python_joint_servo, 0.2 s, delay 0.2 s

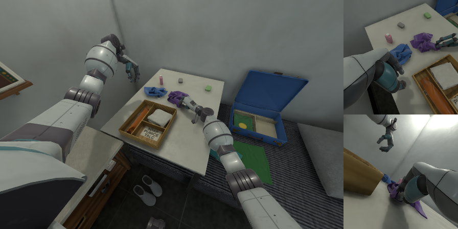R joints 56 2 -39 56 115 -31 -94, 843 222 39, 38 66 -65, 31 57 76, 0, tips 20 45 154, 29 62 155, 5 60 154. L joints 74 41 -11 51 55 -102 -13, 773 576 219, -45 -26 -85, -89 17 42, 22, tips 21 -37 153, 30 -79 155, 6 -80 154. Torso joints 503. Base. Head 22 49. Camera 173 29 689, 61 25 -75, 37 -93 0
right.servo_j([0.983, 0.039, -0.679, 0.979, 2.008, -0.539, -1.645])
right.gripper.move(0.000)
right.move_thumb(0.020, 0.045, 0.154)
right.move_index(0.029, 0.062, 0.155)
right.move_middle(0.005, 0.060, 0.154)
left.servo_j([1.299, 0.716, -0.190, 0.896, 0.953, -1.786, -0.231])
left.gripper.move(0.022)
left.move_thumb(0.021, -0.037, 0.153)
left.move_index(0.030, -0.079, 0.155)
left.move_middle(0.006, -0.080, 0.154)
torso.move(0.503)
base.move(0.000, 0.000, 0.000)
head.move(0.383, 0.849)

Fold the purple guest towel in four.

right.servo_j([1.071, 0.123, -0.847, 1.070, 1.920, -0.439, -1.353])
right.move_thumb(0.025, 0.079, 0.140)
right.move_index(0.029, 0.041, 0.145)
right.move_middle(0.007, 0.052, 0.150)
left.servo_j([1.248, 0.721, -0.157, 0.975, 0.977, -1.773, -0.204])
left.gripper.move(0.040)
left.move_thumb(0.021, -0.027, 0.153)
left.move_index(0.030, -0.088, 0.155)
left.move_middle(0.006, -0.088, 0.154)
